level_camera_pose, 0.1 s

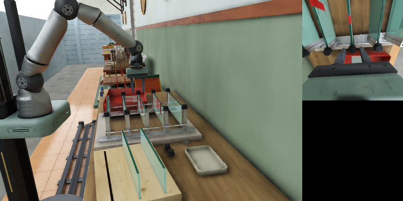R -82 305 1173, 0 100 0, -99 0 -17, 44. Base. Camera 1253, -1 30 95, 100 4 0
R479576543500600500401500483044 B500500500

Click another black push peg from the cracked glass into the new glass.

R479576543500600500401500483004
